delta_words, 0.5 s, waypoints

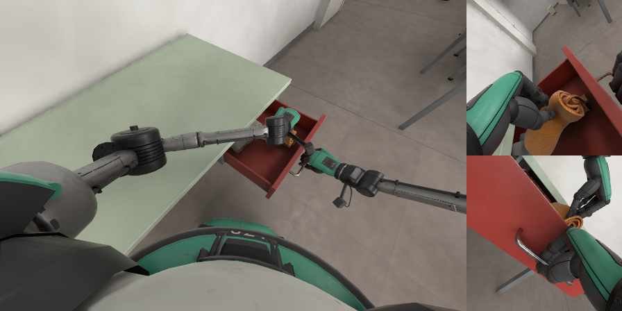R 275 583 277, -20 89 41, -70 -43 57, 0, tips 16 38 124, 22 50 125, 5 46 124, -12 52 122, -28 50 109. L 195 487 380, 8 95 30, -60 28 -75, 6, tips 16 -31 125, 21 -52 126, 3 -51 128, -12 -45 120, -28 -49 109. Base. Head 9 54. Camera 1277, -2 88 48, 100 2 0

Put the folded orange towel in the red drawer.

R up 1 tipaway 0t503518494i499492497m500499499r500499500 L left 39 down 46 near 50 tipnear 12 tipleft 8 close 6t505451473i497528486m502518490r500502499l500499500 B500500500
